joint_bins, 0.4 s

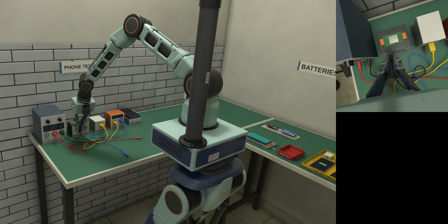R joints -11 59 15 87 -53 24 64, 641 208 62, 35 0 -94, 1 -100 0, 10. Torso joints 399. Base. Camera -620 714 657, 71 -61 -34, -63 -77 8

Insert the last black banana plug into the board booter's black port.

131 131 131 122 130 132 123 0 128 128 128 128
